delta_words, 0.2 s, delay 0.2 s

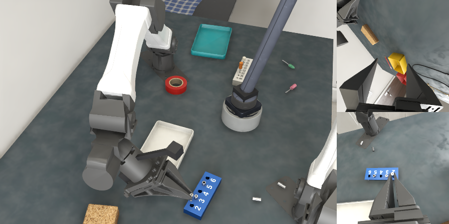R 39 650 440, 68 69 -24, -32 -2 -95, 7. L 98 580 244, -68 72 10, 43 51 -74, 75. Camera 709, 0 69 72, 100 0 0

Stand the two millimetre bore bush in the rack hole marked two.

R down 2 near 1 tipaway 0 close 7 L right 0
